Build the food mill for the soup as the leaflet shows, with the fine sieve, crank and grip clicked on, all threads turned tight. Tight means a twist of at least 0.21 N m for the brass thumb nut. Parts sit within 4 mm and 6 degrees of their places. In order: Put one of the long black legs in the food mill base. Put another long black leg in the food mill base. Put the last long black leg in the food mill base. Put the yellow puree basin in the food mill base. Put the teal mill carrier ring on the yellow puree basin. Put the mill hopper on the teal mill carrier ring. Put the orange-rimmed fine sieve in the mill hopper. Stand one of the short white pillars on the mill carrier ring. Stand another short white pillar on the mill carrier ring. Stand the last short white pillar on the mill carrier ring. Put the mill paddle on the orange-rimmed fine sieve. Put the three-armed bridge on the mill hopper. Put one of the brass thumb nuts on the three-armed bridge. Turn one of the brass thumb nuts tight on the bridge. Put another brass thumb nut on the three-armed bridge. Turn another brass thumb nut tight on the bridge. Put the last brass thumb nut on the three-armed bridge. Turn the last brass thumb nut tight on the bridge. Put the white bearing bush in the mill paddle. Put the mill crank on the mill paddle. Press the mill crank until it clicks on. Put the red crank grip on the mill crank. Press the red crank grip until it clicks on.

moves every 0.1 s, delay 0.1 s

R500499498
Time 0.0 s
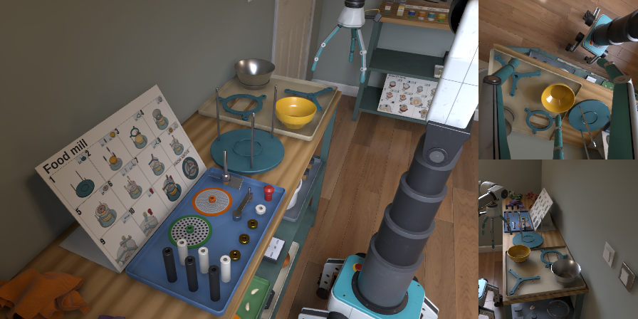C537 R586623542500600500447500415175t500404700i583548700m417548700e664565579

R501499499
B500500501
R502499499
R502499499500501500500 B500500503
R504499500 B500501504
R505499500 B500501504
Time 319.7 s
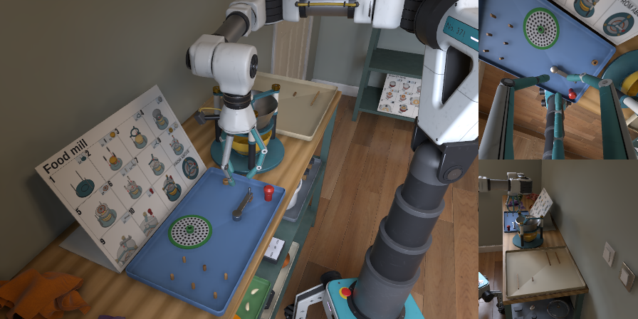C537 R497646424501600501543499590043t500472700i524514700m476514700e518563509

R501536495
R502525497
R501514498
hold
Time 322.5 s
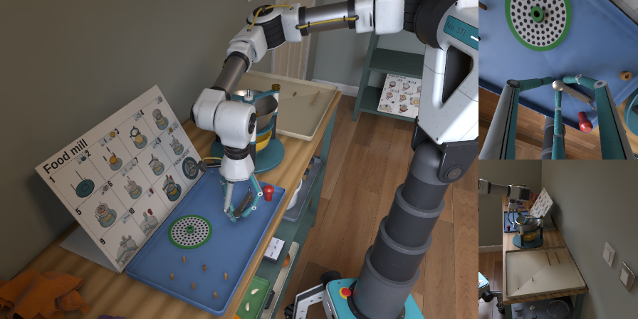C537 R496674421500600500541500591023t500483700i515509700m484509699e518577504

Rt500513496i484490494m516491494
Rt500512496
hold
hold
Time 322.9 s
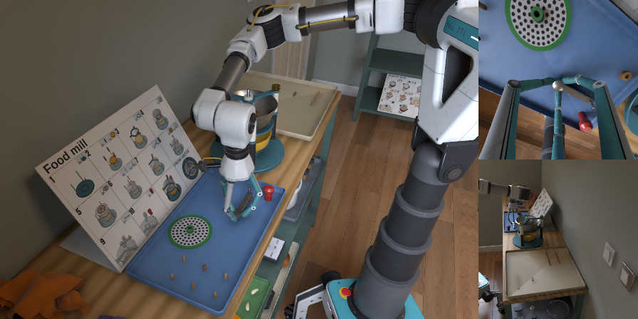C537 R496674421500600500541500591020t500485699i514508699m485509699e518577504

R501489500i484491494
R501478500
R501461499
R502447499
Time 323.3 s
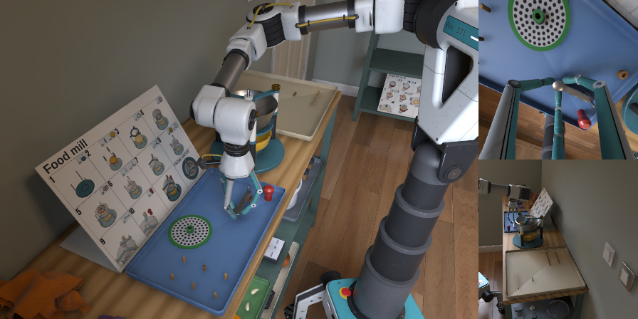C537 R496671421500600500541500591020t500485699i514508699m485509699e518576504

R502437501
R502431504
R503429510
R504429515
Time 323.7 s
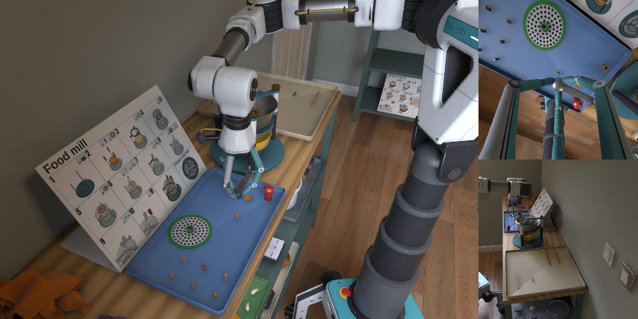C537 R496652422500600499541501591020t500485699i514508699m485509699e517568507

R505431524
R506435531
R507441540
R508446547
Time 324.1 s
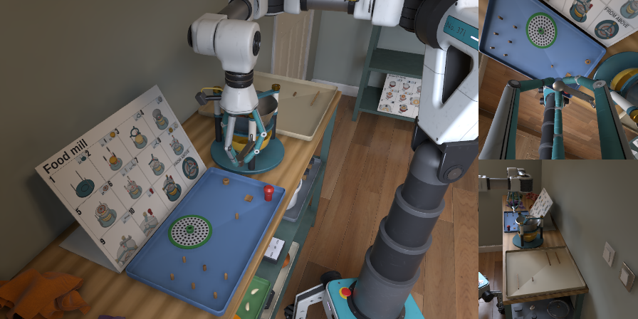C537 R497631429500600499541501591020t500485699i514508699m485509699e519557514

R508454554t500511497i484492494m516490494e528478547
R509461558
R510468563
R511474566
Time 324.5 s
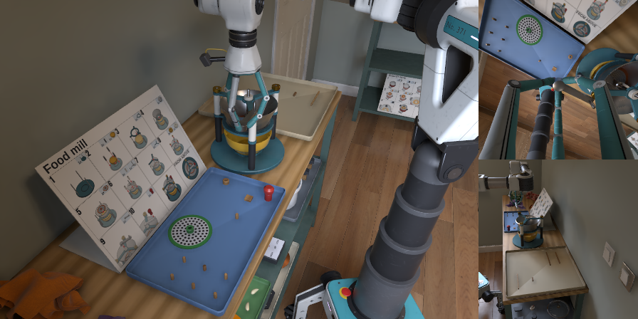C537 R499617446500600499541501591020t500485699i514508699m485509699e527550528

R512479568
R511482568501499500500
R511483568
R511484568
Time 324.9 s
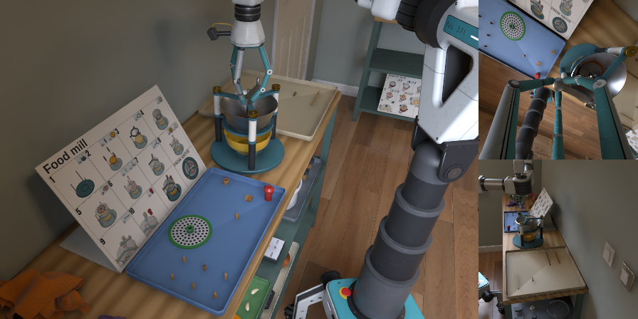C537 R502611468500600499540501591020t500485699i514509699m485509699e541549545

R511484566
R511486562
R509491553
R507497543
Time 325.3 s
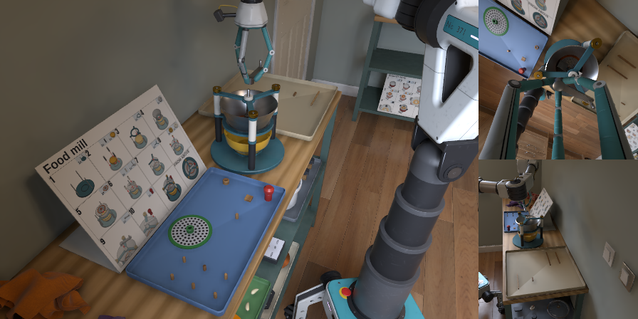C537 R505606489500600499540501592020t500485699i514509699m485509699e557550557

R505504528
R504509515
hold
R502504501
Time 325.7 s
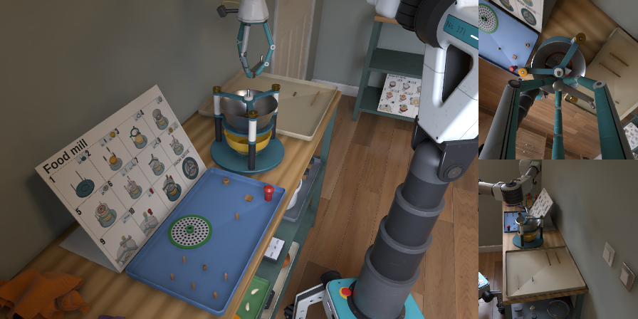C537 R506608498500600500540500592020t500485699i514509699m485509699e565551562

hold
hold
R501499499
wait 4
R499505498502500499500
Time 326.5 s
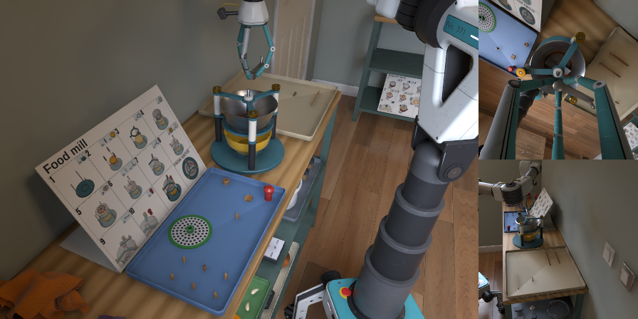C537 R506609499500600500540500592020t500485699i514509699m485509699e566551562

R497511496503500498500
R495517495505501497500e489499494
R495518495505501497500
R497516496
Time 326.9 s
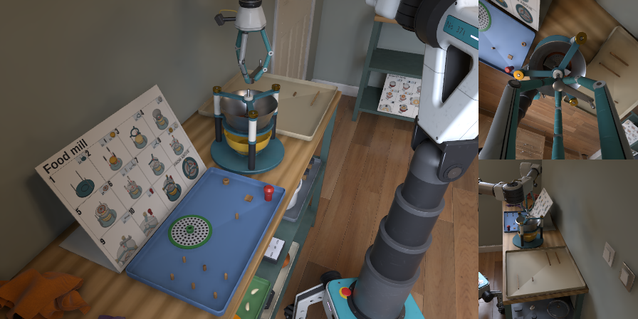C537 R505613498502600503540496591020t500485699i514509699m485509699e563551561

R499512498
R500510499
R501508499
R501505499
